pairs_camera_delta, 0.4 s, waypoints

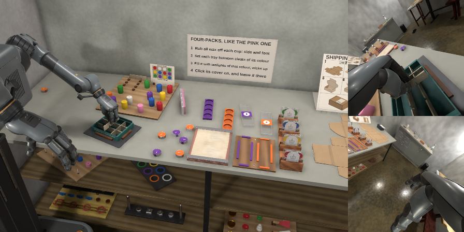R -309 97 850, 3 81 58, 98 9 -17, 96, tips 17 -13 122, 29 106 123, 6 107 125, -18 107 121. L -322 24 1724, 10 84 54, -83 -23 50, 0, tips 17 -39 123, 24 -53 125, 6 -53 124, -14 -42 56. Base. Camera 1883, -3 -81 -58

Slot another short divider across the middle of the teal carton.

R: position x=+0 y=+0 z=+0 | L: position x=+0 y=+8 z=+5 rotation rx=+0.0 ry=-0.1 rz=-0.1 thumb thumb_x=+2 thumb_y=-18 thumb_z=-7 index index_x=-1 index_y=+10 index_z=-4 middle middle_x=+0 middle_y=+8 middle_z=-4 ring ring_x=+0 ring_y=+0 ring_z=+1 | base forward=+0 left=+0 turn_left=+0.0
